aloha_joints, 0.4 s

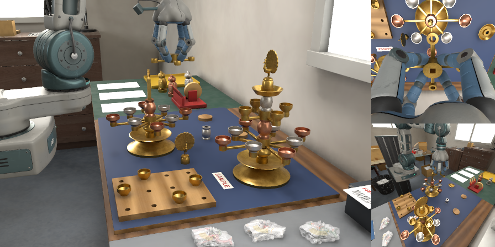R joints -14 -9 0 105 0 75 -21, 521 169 298, 1 0 -100, 71 70 1, 31, tips 0 -25 156, 24 0 156, 0 25 157, -26 0 157. Torso joints 586. Base. Camera 270 -872 460, 25 91 -33, 96 -27 0
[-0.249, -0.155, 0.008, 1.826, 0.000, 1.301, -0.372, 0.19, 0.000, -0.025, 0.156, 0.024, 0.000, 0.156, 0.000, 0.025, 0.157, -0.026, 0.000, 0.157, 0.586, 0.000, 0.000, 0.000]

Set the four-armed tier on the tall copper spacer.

[-0.279, -0.189, -0.236, 2.089, -0.007, 1.291, -0.302, 0.10, 0.000, -0.019, 0.153, 0.012, 0.000, 0.151, 0.000, 0.012, 0.151, -0.012, 0.000, 0.151, 0.586, 0.000, 0.000, 0.000]
